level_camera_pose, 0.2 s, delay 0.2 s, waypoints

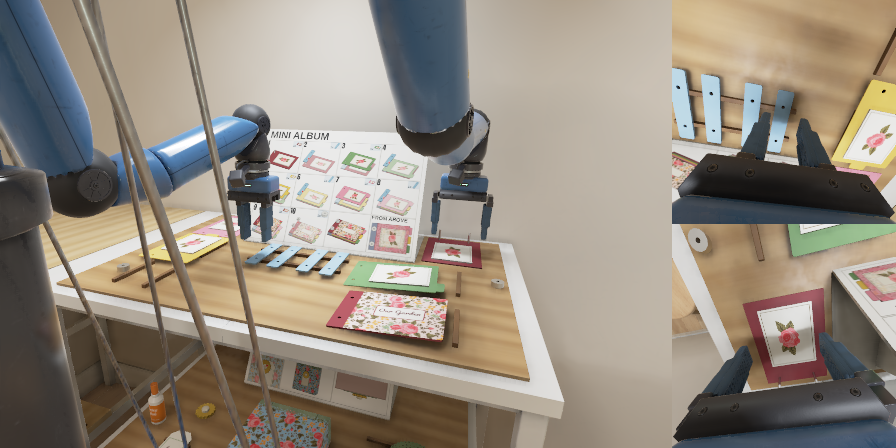R 277 249 812, 0 100 0, -95 0 32, 94. L -165 248 764, 0 100 0, -95 0 30, 38. Base. Camera 316, 0 28 96, 100 -1 0
R569562453500600500405500532094 L459562441500600500405500530038 B500500500

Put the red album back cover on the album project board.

R567572453500600500405500530094
